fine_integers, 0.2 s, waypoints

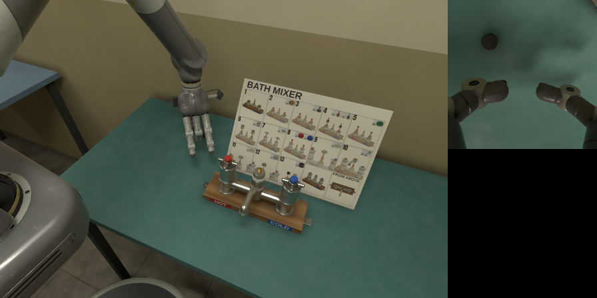R 627 54 61, -6 -5 -100, -72 -69 8, 31, tips 0 -28 158, 30 124 157, 0 26 160, -30 123 158. Camera 72 -367 661, 62 34 -70, 49 -87 1
62658,5394,6112,28228,-12022,-504,3114,0,-2825,15790,3034,12443,15729,0,2619,15990,-3034,12328,15833

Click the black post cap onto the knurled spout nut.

66674,5375,4612,28279,-12005,-418,3211,0,-2789,15773,3034,12463,15716,0,2686,16011,-3034,12552,15677
